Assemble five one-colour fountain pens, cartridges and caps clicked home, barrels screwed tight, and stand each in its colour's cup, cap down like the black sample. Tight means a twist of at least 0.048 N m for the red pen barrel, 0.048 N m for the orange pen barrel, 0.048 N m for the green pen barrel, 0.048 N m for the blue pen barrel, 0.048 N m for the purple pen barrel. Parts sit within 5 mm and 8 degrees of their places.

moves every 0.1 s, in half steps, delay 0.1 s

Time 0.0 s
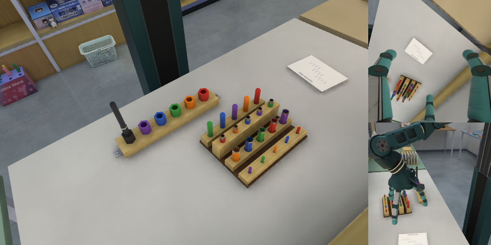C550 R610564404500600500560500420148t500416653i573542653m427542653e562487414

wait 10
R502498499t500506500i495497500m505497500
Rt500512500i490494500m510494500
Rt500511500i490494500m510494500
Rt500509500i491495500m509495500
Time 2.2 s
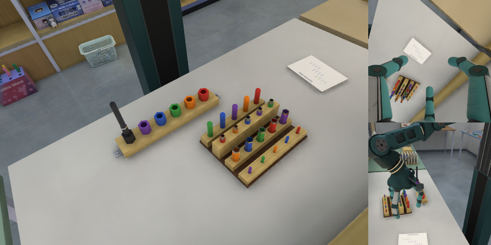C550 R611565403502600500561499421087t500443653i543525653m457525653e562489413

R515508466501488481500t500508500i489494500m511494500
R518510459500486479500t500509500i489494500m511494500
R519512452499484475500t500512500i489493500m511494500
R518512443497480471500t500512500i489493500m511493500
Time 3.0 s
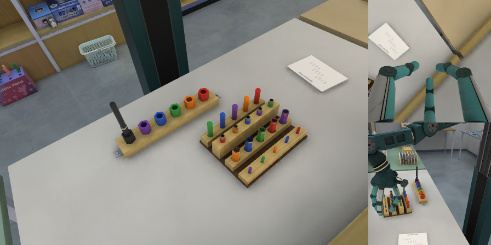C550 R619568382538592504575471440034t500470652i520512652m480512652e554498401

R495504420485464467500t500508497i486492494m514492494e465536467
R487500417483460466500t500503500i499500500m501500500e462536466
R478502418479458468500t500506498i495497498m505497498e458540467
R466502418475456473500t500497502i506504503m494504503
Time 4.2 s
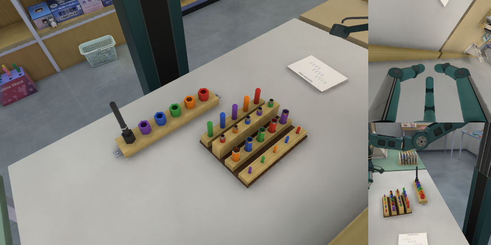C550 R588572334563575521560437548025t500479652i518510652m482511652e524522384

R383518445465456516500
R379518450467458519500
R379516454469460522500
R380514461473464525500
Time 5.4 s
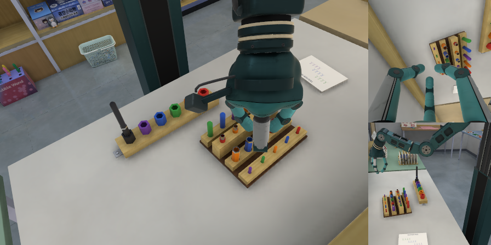C550 R519579309508600503519496598025t500479652i518511653m482511652e500537387

R464498493495494512500
R477498497497496506500
R490498499
hold
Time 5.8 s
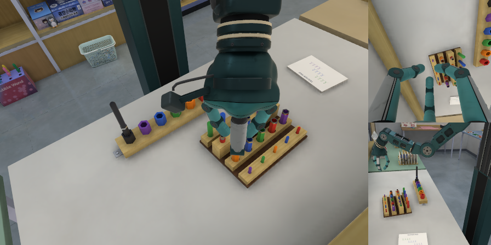C550 R512578308501600500515500599025t500479652i518511653m482511652e498538387

R500500500501500502500
hold
hold
R492492514500498500500
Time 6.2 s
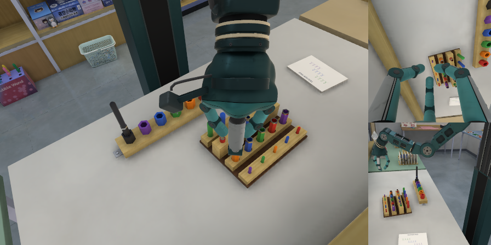C550 R511578308500600500515500599025t500479652i518511653m482511652e498538387

R479482535500496500500
R473488562500492500500
R478506582500488500500
R507528584500486500500
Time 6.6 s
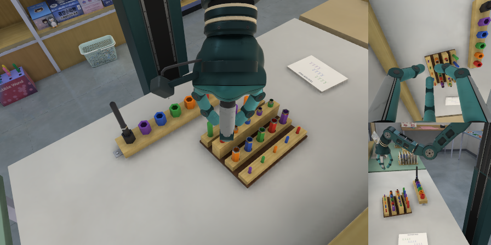C550 R507576317500600500510501599025t500479652i518511653m482511652e495546396

R544544572502486499500
R571554558503486501500
R582556550501484502500
R583556547500484500500
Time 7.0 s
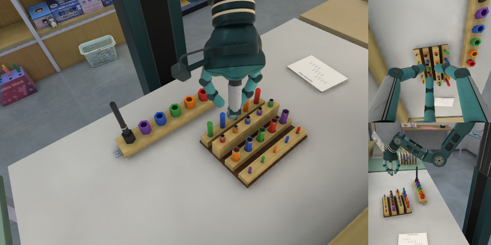C550 R517585332500600500500500600025t500479652i518511653m482511652e497553409

R580556546502486499500
R576556548502486499500
R578554547499486498500
R577552546499486498500
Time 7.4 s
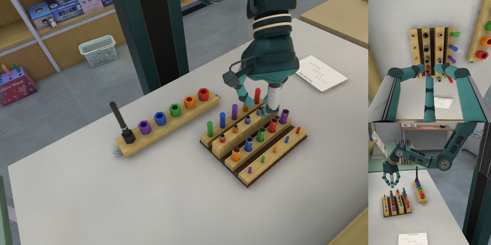C550 R534597342499600500489500599025t500479652i518511653m482511652e501555416

R573552543500486500500
R562548536500488500500
R547542529501492497500
R529532518501496497500
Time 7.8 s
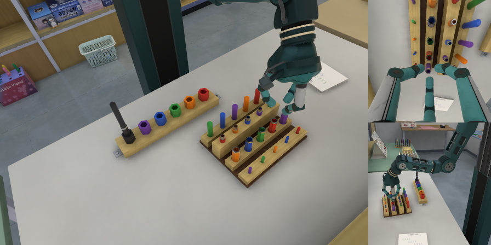C550 R548608351499600500479500598025t500479652i518511653m482511652e504556420

R511518507
R503506501
R499502498
hold
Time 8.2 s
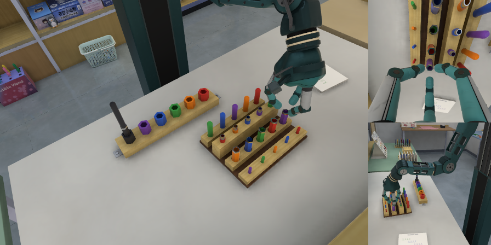C550 R551611352500600500478500598025t500479652i518511653m482511652e505556420

R500502500
hold
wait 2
R498508501
R498516501
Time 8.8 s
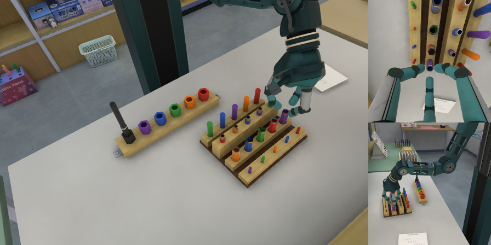C550 R551612352500600500478500598025t500479652i518511653m482511652e505556420

R498522501
R500522500t500503500i497499500m502499500
R500518500t500505500i496497500m504497500
R500510500t500505500
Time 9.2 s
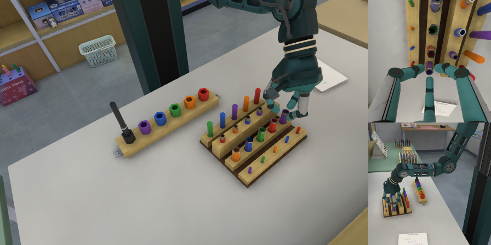C550 R551616352500600500478500598023t500481652i517510653m482510653e505556420

Rt500505500i495497500m505497500
Rt500505500i495497500m505497500
Rt500505500i495497500m505497500
Rt500502499i496498498m504498498
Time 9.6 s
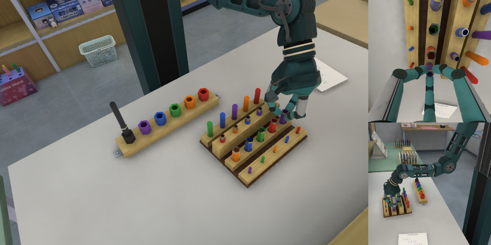C550 R551617352500600500478500598013t500486653i513508653m487508653e505556420

Rt500506496i491495494m509495494
Rt500510494i486492491m514492491
Rt500511494
Rt500510495
hold
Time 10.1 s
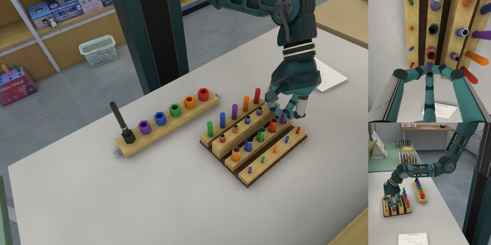C550 R551617352500600500478500598011t500487652i512507652m488507652e504556420

hold
R500484500
R500470500
R500466500
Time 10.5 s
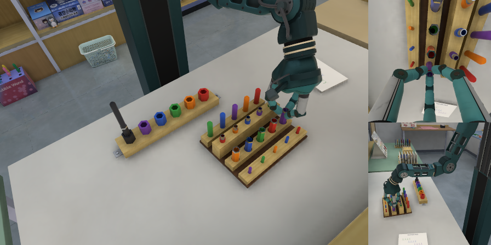C550 R551614352500600500478500598011t500487652i512507652m488507652e504556420

R500470500
R500480500
hold
hold
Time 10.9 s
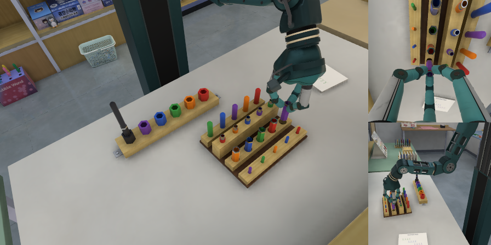C550 R551610352500600500478500598011t500487652i512507652m488507652e504556420

hold
R500480500
R500458500
R500434500498498501500
R500418500
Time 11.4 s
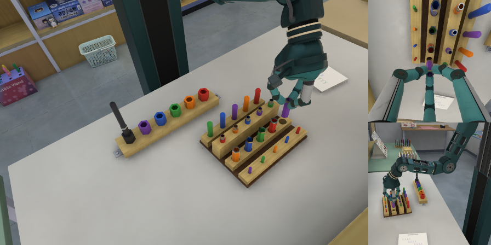C550 R551604352500600500478500598011t500487652i512507652m488507652e505556420

R502410499
R502408499
R500410500
R497414499503502501500
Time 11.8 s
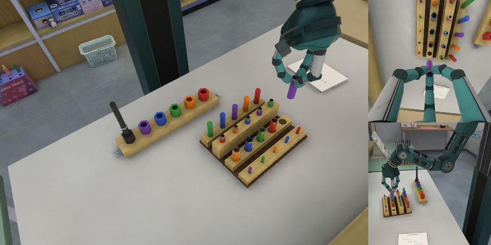C550 R551585352500600499478501597011t500487652i512507652m488507652e508553416

R488440495504510500500
R474470492506518499500
R461498488507526500500
R455514487509532499500
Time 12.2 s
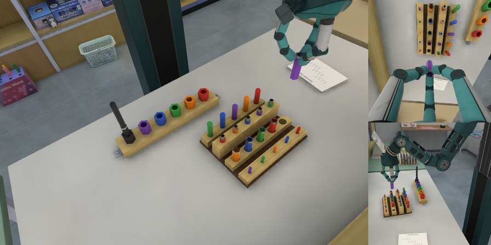C550 R547574351501600502487498599011t500487652i512507652m488507652e509551411

R453520486509534499500
R453522486506534499500
R454520488506534499500
R453520490506536499500
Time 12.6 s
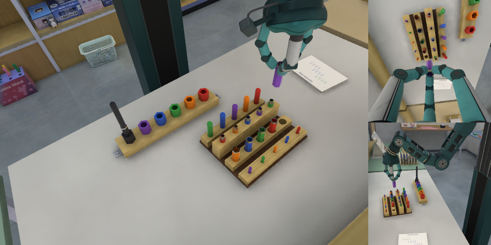C550 R537578348503600507511492599011t500487652i512507652m488507652e506551410

R453520490506534499500
R451520491504534500500
R451518491504534500500
R451518491504534500500
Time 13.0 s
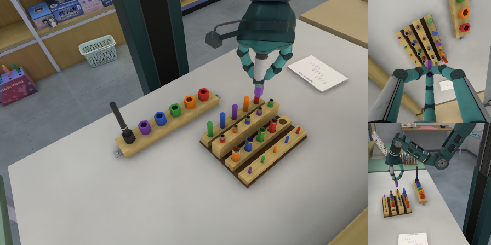C550 R527583346506599510536488592011t500487652i512507652m488507652e502552409

R452518493503534501500
R453520495503534501500
R451518496503534501500
R451518496503536501500
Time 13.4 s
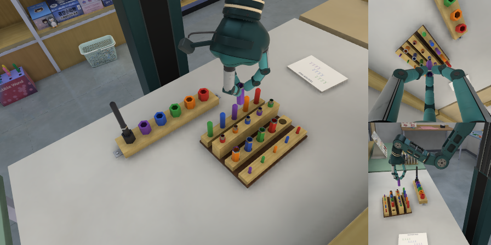C550 R517587345509599511558485580011t500487652i512507652m488507652e498553409

R451518496503536501500
R450518497504534502500
R449516499502534503500
R450516501501534502500
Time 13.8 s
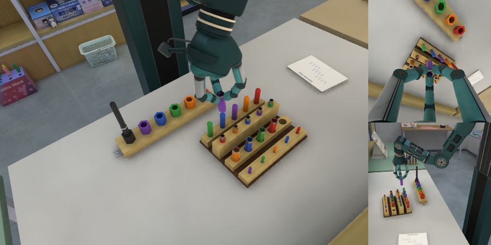C550 R506590344512599511577484562011t500487652i512507652m488507652e494553408

R450518501501534502500
R450518501500534504500
R448516502500534504500
R447516505500534504500
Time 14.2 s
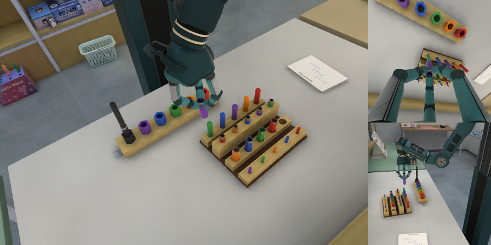C550 R495594344512599508590486540011t500487652i512507652m488507652e491554409

R447516508500534504500
R448516509500534504500
R448516509500534504500
R446516510500534507500
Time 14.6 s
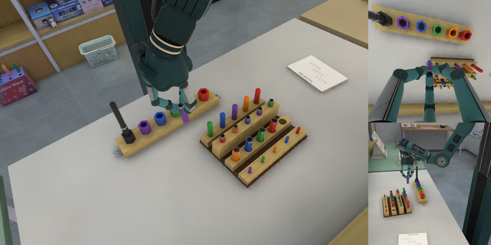C550 R484598346511599505598488516011t500487652i512507652m488507652e487554409

R447516512500534507500
R448516514500534507500
R447514517500534507500
R447514519501534509500
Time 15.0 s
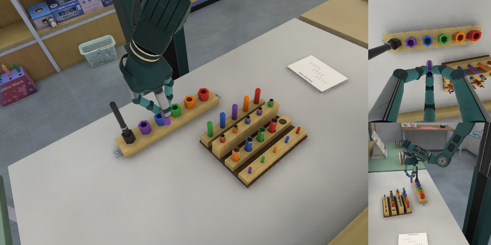C550 R472601348507600502599493491011t500487652i512507652m488507652e484555410

R447514519501534509500
R449514520501532509500
R457512518500526507500
R470508513499520505500
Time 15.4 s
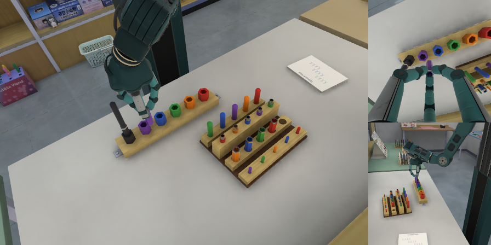C550 R461604352502600501594499467011t500487652i512507652m488507652e481555411

R485504506
R497500502501504502500
hold
hold
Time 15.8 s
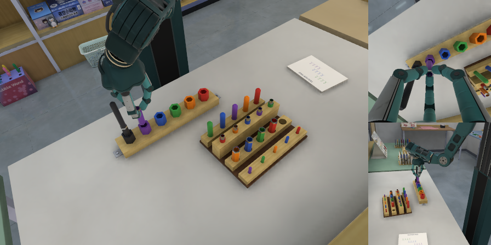C550 R458605353500600501592500460011t500487652i512507652m488507652e480555411

R500500500
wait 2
R500502500
R503504501
R504506500
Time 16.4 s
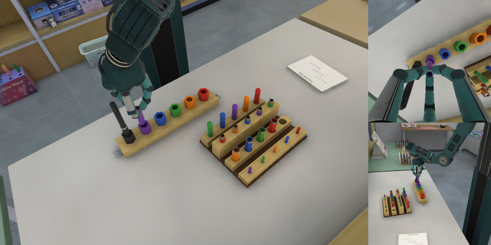C550 R458605353500600501592500460011t500487652i512507652m488507652e480555411

R502510499
R502512499
R500512500
R500512500
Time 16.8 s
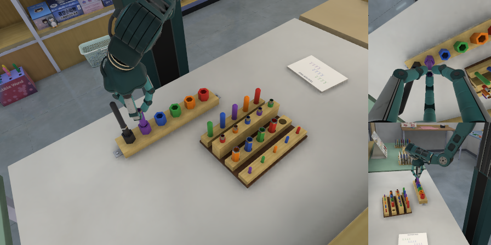C550 R459607353500600501592500460011t500487652i512507652m488507652e481555411

R500510500
R500510500
R500512500
R500512500
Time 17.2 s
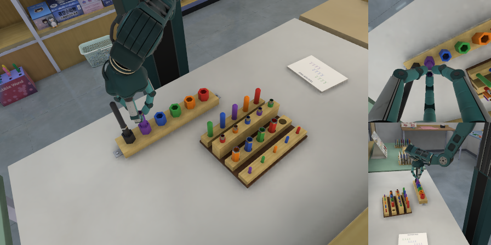C550 R459610353500600501592500460011t500487652i512507652m488507652e480555412

R500510500
R500512500
R500512500
R500510500i487492492m513491492
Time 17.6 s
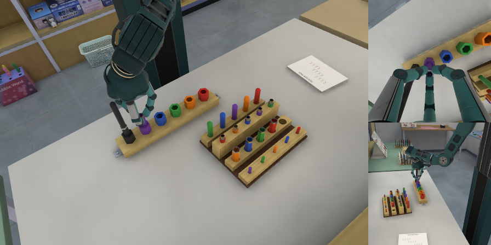C550 R459612353500600501592500460011t500487652i512507652m488507652e481555412

R500506500
hold
hold
R500500500t500505498i493495496m507495496
Rt500501500i499500500m501499500
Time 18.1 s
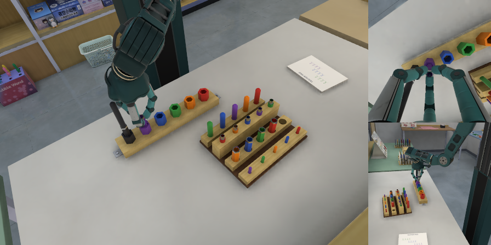C550 R458613353500600501592500460011t500486652i512507652m488507652e481555412

R500498500t500499500i501500500m499500500
Rt500498500i501501500m499501500
Rt500498499i501501499m498501499
R500498500t500498499i502501499
R500494500t500495500i504503500m496502500
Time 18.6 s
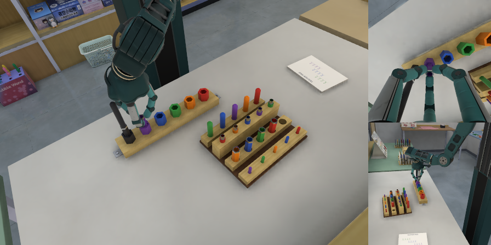C550 R458613353500600501592500460016t500484652i514508652m486508652e480555412

R500488500499498498500
R504470500499490498500
R509456499500480500500
R520456498501472502500t500499500
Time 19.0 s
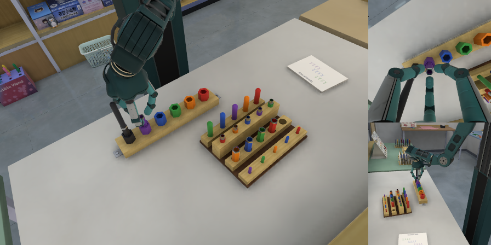C550 R459608353501600500594500465024t500479652i518510652m482510652e481556413

R530468499500470500500
R536480498500468500500
R539486496500466500500
R544492496500466500500
